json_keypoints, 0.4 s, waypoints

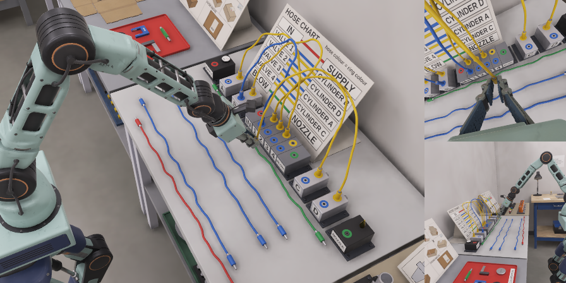R 629 -36 124, 57 2 -82, -10 -99 -9, 12. Base. Camera 149 -757 1121, 29 58 -76, 90 -44 0
{"arm": {"points": [560.8, -38.6, 222.7, 630.4, -20.2, 125.4, 627.3, -52.0, 122.4]}, "base": [0.0, 0.0, 0.000]}

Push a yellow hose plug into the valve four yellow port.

{"arm": {"points": [617.6, -53.8, 200.8, 698.7, -42.4, 112.4, 698.3, -62.6, 111.8]}, "base": [-0.4, 0.0, 0.001]}
